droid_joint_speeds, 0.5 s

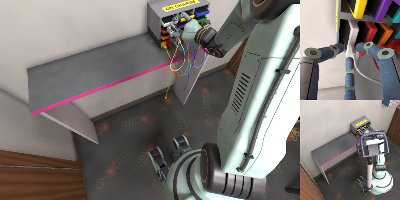R joints 35 18 122 124 64 53, 547 -176 992, 95 23 -20, -27 33 -90, 26, tips 0 -21 147, 18 11 147, -19 10 147. Torso joints 158. Base. Head -25 62. Camera 40 183 1389, 43 -20 -88, -42 -91 0

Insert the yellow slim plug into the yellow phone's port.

[0.26, -0.50, 0.49, -0.31, -0.19, -0.16, 0.82, 0.000, 0.000, 0.000, 0.000, 0.000, 0.000, 0.000, 0.000, 0.000, 0.000, 0.000, 0.000, 0.000, 0.00, 0.00]
